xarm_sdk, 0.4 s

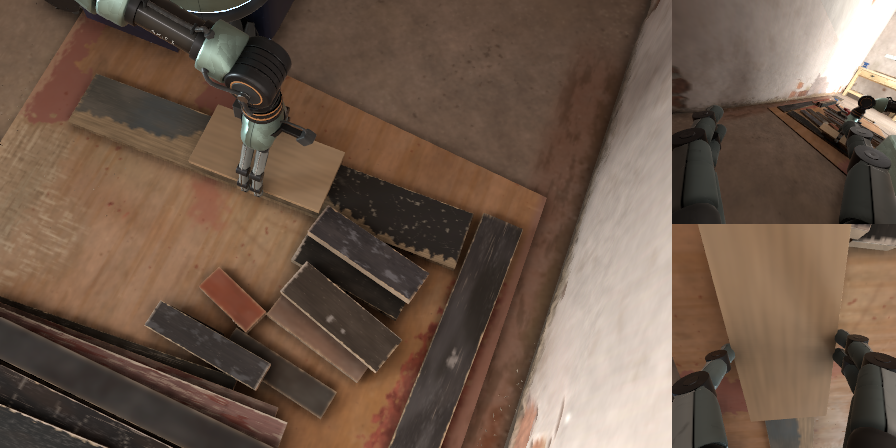R 326 -338 69, 1 -4 -100, 1 -100 4, 107, tips 0 -62 147, 12 62 148, -12 62 148. L 408 271 277, 59 -81 -7, -75 -57 32, 126, tips 0 75 145, 12 -74 147, -12 -74 147. Camera 584 -749 1085, -10 32 -94, 92 39 3
right.set_servo_cartesian([326.0, -338.1, 69.0, 177.9, -0.5, 0.6])
right.set_gripper_position(725)
right.move_thumb(0.0, -62.3, 147.0)
right.move_index(11.5, 62.2, 147.7)
right.move_middle(-11.5, 62.3, 147.8)
left.set_servo_cartesian([408.2, 271.3, 276.9, 101.6, -70.7, 25.0])
left.set_gripper_position(850)
left.move_thumb(0.0, 75.2, 145.4)
left.move_index(11.5, -74.1, 146.5)
left.move_middle(-11.5, -74.1, 146.5)

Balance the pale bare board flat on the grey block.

right.set_servo_cartesian([325.9, -337.9, 62.7, 177.8, -0.6, 0.6])
right.set_gripper_position(627)
right.move_thumb(0.0, -40.0, 148.9)
right.move_index(11.5, 43.6, 149.7)
right.move_middle(-11.5, 43.9, 149.7)
left.set_servo_cartesian([408.1, 271.3, 276.9, 101.9, -70.7, 24.7])
